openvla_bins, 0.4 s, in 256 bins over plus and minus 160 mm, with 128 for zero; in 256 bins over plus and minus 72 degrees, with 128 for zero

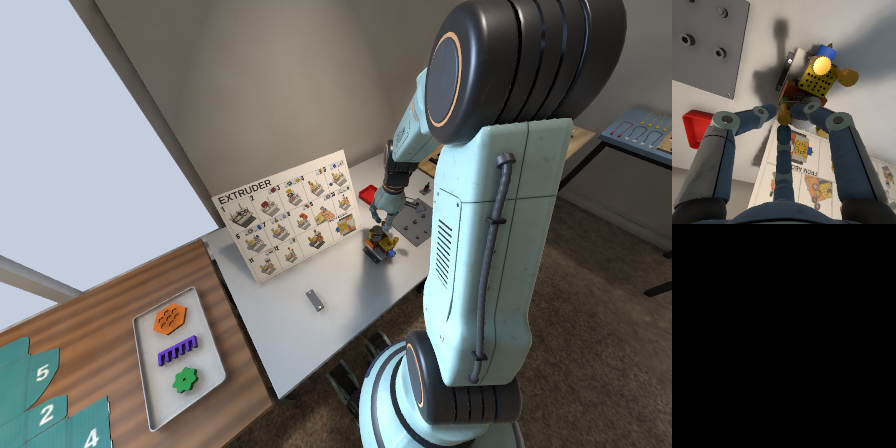R 158 -7 732, 1 62 78, -88 38 -29, 21, tips 0 -19 147, 16 9 147, -16 9 147. Base. Head -36 51. Camera 1463, 0 -63 -78

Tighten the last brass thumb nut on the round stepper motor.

128 128 128 128 85 74 0 128 133 127 126 126 128 130 127 127 128 128 128 128 128
